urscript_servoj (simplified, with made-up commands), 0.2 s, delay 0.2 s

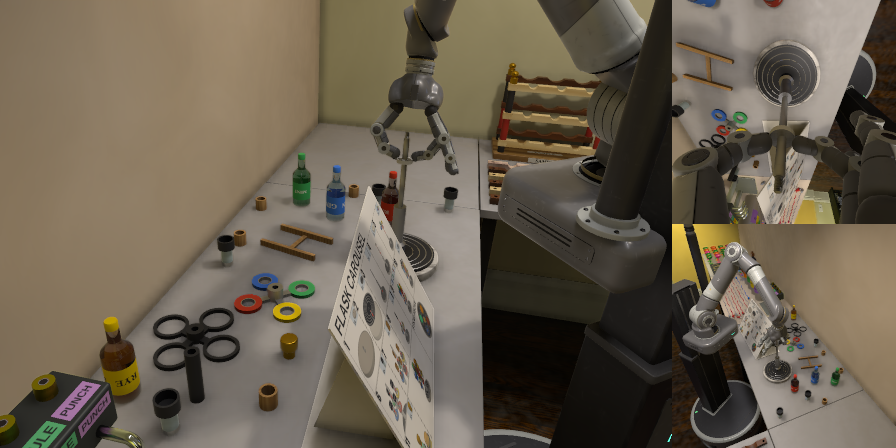R joints -74 39 -69 122 29 81 78, 428 179 259, -20 18 -96, -60 -80 -3, 23, tips 0 -27 158, 30 95 176, 0 20 159, -30 100 174. Torso joints 839. Base. Camera -481 758 660, 80 -37 -47, -40 -91 3
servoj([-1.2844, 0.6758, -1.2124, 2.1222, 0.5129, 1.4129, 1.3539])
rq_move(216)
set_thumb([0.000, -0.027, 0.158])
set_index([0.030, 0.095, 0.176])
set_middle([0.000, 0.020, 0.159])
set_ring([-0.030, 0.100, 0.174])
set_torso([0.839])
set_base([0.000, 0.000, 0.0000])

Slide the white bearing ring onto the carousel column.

servoj([-0.9338, 0.8200, -0.9693, 1.9841, 0.4648, 1.7398, 1.0774])
rq_move(240)
set_thumb([0.000, -0.014, 0.150])
set_middle([0.000, 0.003, 0.150])
set_ring([-0.030, 0.100, 0.175])
set_base([0.000, 0.000, 0.0002])
